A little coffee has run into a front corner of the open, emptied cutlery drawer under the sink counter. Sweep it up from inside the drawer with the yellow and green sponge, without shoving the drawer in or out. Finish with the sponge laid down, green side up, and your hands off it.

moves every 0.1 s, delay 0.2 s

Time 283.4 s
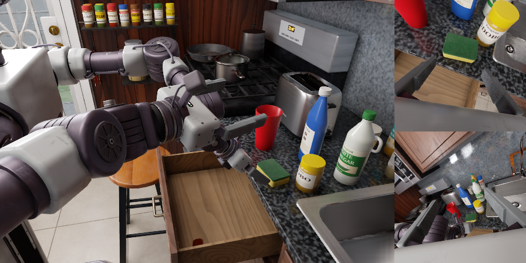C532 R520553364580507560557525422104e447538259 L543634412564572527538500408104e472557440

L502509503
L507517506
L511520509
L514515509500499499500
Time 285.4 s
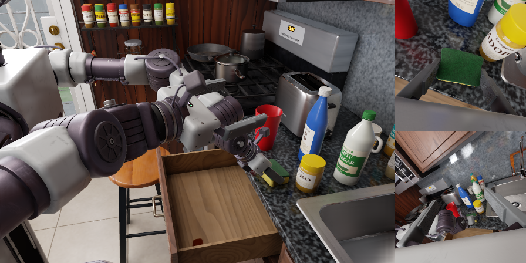C532 R520553364580507560557525422104e447538259 L559642419564571528539500408080e472565438

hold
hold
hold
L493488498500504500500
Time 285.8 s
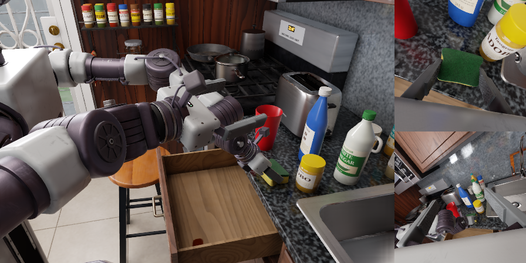C532 R520553364580507560557525422104e447538259 L559642419564571528539500408077e472564438

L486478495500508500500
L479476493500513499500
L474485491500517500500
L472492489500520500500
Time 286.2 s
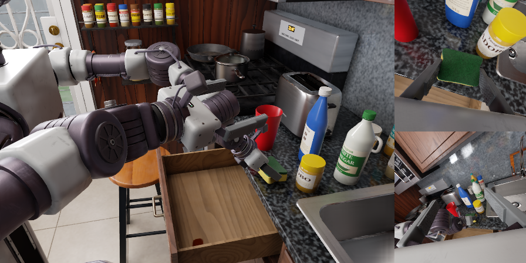C532 R520553364580507560557525422104e447538259 L556637417566571523532500405080e472561442

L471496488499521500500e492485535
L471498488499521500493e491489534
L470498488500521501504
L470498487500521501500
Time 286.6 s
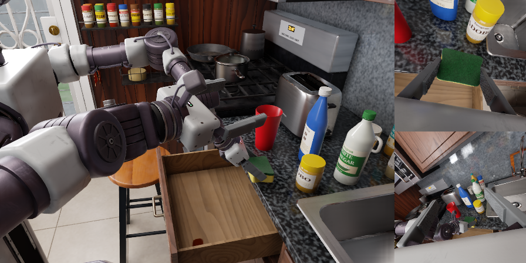C532 R520553364580507560557525422104e447538259 L545634413570571505506500400081e470554456

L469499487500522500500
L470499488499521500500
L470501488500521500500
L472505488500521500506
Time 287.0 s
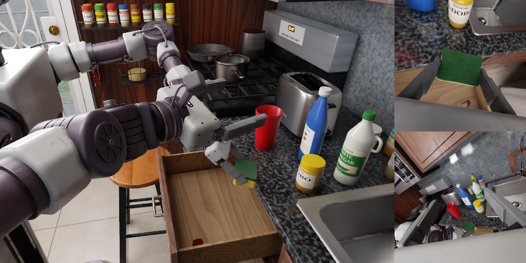C532 R520553364579507560557525422104e447538259 L533634407568571485478501403081e466551468

L473511488500522500500
L475517490500522500500e492514519
L477524491500521501500
L479530491500521501500
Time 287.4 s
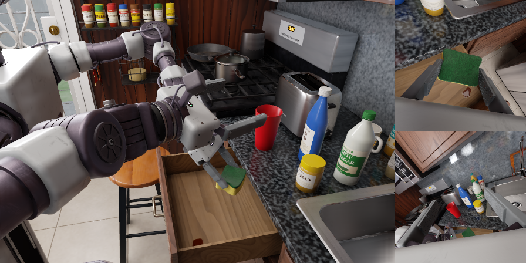C532 R520553364580507560557525422104e447538259 L523637402561572466451501413076e461553478

L482534491500521501500
L482537492500521500500
L482538492500521500500
L481538493500521500500
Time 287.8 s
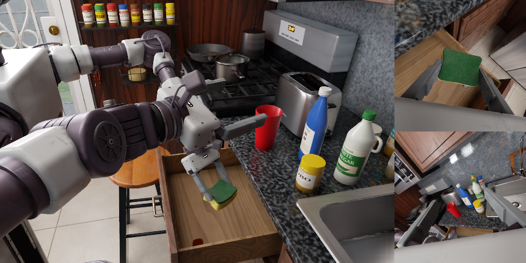C532 R520553364580507560557525422104e447539259 L515649398548573451428501431076e459561482

L481537493500520501500e500531495
L481537493501520501500e501530492
L481538493501520500500e503527487
L481541491501520500500e504527482
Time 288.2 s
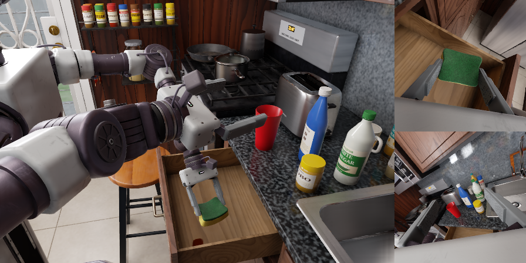C532 R520553364580507560557525422104e447538259 L508665395531573440411500454076e459573482

L481543490500517500500e502534481
L484542490500513500500e500536481
L488536493500509500500
L494528496
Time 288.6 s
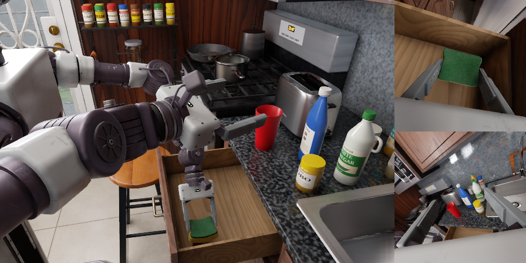C532 R520553364580507560557525422104e447539259 L501682391515574434402500478076e460584476

L497521499
L499511500
hold
hold
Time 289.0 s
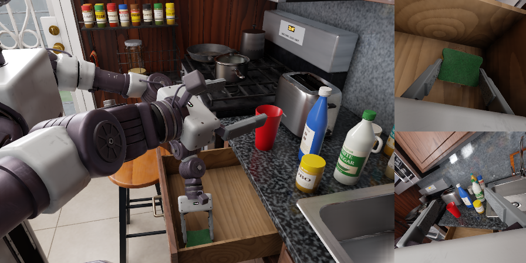C532 R520553364580507560557525422104e447538259 L500692389511574433401500484076e460594471

hold
hold
L499500501
hold
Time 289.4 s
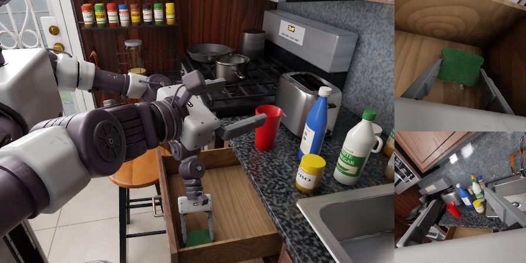C532 R520553364580507560557525422104e447539259 L499693389511574433401500484076e460595470

hold
hold
hold
hold
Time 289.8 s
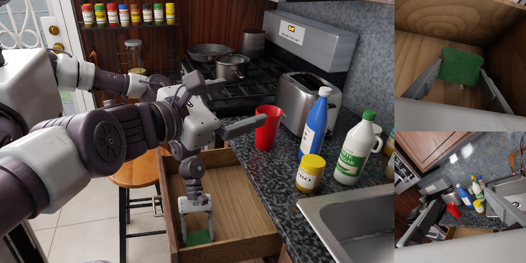C532 R520553364580507560557525422104e447539259 L499693390511574433401500484076e459595470

hold
hold
hold
L506500507500499500500
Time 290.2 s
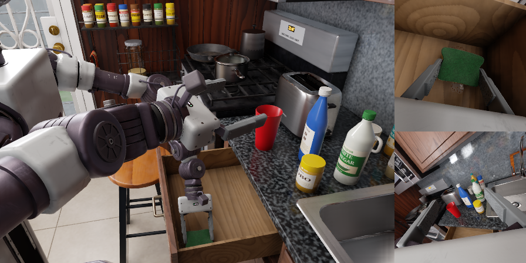C532 R520553364580507560557525422104e447539259 L499693390511574433401500484076e459595470

L514500514500498500500
L521500515500497500500
L521500509500497500500
L516500493500497499500
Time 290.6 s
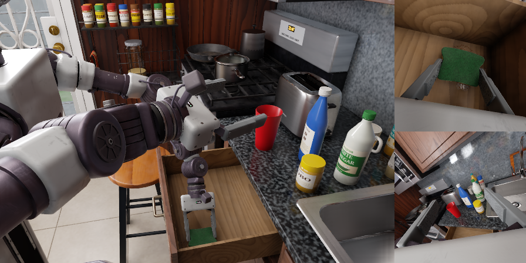C532 R520553364580507560557525422104e447539259 L503693393512574433402500482076e459595471

L510500479501497499500
L504499470
L500499470
L491500476500502500500
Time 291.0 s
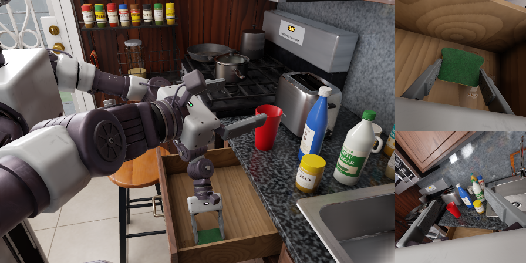C532 R520553365580507560557525422104e447539259 L509693389515574434402500479076e461596467

L483500484500505500500
L476500492500509500500
L474499497499512500500
L474500503499515501500
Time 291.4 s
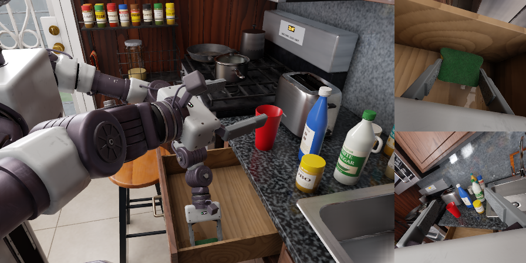C532 R520553364580507560557525422104e447538259 L506693381513574434402501482076e462597461

L475500508500517501500
L480500519500513500500e498498509
L486500529500508500500e495498517
L490500536500505500500e493497521
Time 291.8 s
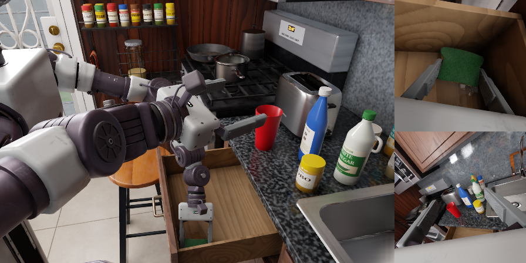C532 R520553364580507560557525422104e447539259 L496693382499574433400501502076e463595462

L490500537501504501500e492497521
L491500537501503501500e490500522
L494500535
L507500525500497500500
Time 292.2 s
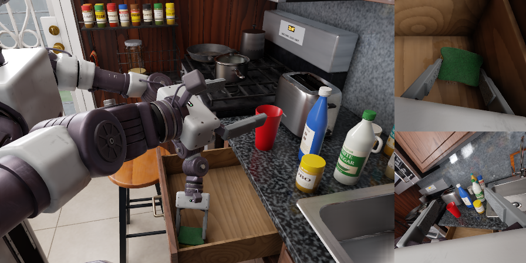C532 R520553365580507560557525422104e447538259 L492693395494574433400500509076e460594470

L522499514500491500500
L534498505500486500500
L537495504500484499500
L531486514500484499500
